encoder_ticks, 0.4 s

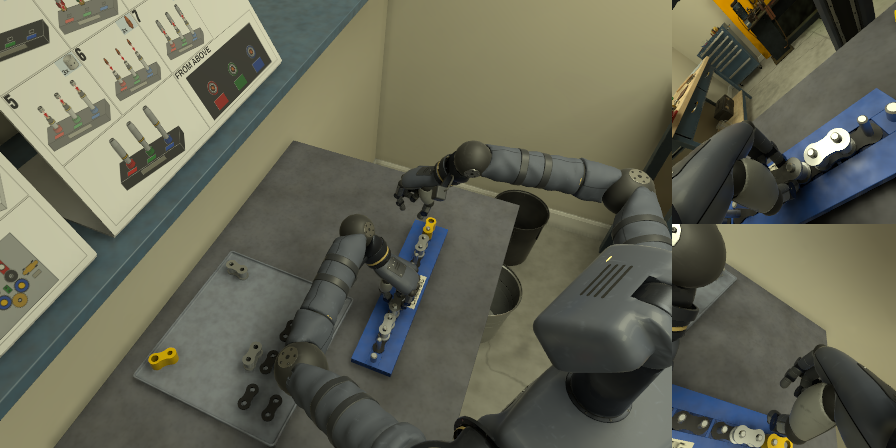R joints 90 44 -83 97 73 -64 31, 611 -150 164, 0 0 -100, 91 42 0, 18, tips 15 24 124, 15 70 125, 7 44 74, -10 40 66, -22 39 60. L joints 66 10 -67 71 100 -94 -85, 478 -33 37, 0 -5 -100, 80 60 -3, 3, tips 16 -32 124, 16 -54 126, 6 -45 63, -10 -43 56, -22 -42 51. Torso joints 679. Base. Camera -40 450 1056, 58 -35 -74, -51 -86 1
3073,2552,1101,3153,2874,1319,2402,18,15,24,124,15,70,125,7,44,74,-10,40,66,-22,39,60,2800,2164,1289,2855,3186,974,1075,3,16,-32,124,16,-54,126,6,-45,63,-10,-43,56,-22,-42,51,679,0,0,2048

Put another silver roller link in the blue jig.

3073,2552,1100,3153,2874,1319,2402,18,15,23,124,14,70,125,7,44,73,-10,41,66,-21,39,60,2800,2164,1289,2855,3186,974,1076,16,16,-22,124,15,-67,125,6,-45,65,-10,-42,58,-22,-41,52,679,0,0,2048
